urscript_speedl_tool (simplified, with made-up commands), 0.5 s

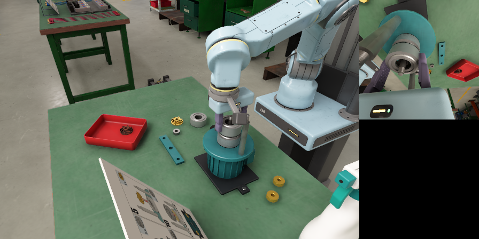R 96 373 488, 1 100 0, -90 1 -43, 58. Camera 1364, -1 58 81, 100 2 0

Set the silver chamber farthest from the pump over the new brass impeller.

speedl(in_tool([0.001, 0.000, 0.020, 0.00, 0.00, 0.00]), a=5)
rq_move(15)
